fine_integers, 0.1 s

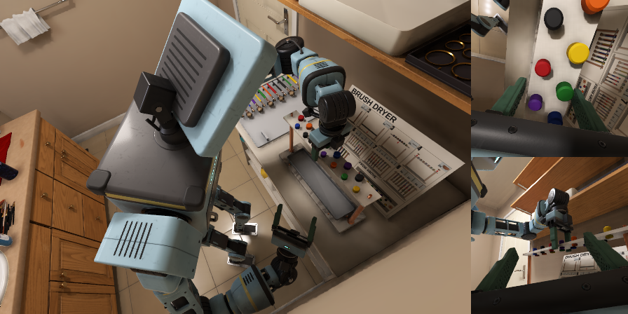R 356 -75 195, 18 71 68, 93 -35 13, 99. L 446 128 249, 0 1 -100, 83 56 0, 69. Base. Camera 339 -307 906, -24 51 -82, 97 14 -20
35599,-7450,19547,-7041,-6555,-18597,9950,44640,12784,24869,-14647,-27740,-90,6878,0,0,0

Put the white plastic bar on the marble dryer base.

35630,-7451,19549,-7039,-6554,-18598,9950,44648,12772,24851,-14642,-27723,-115,7394,-16,8,1
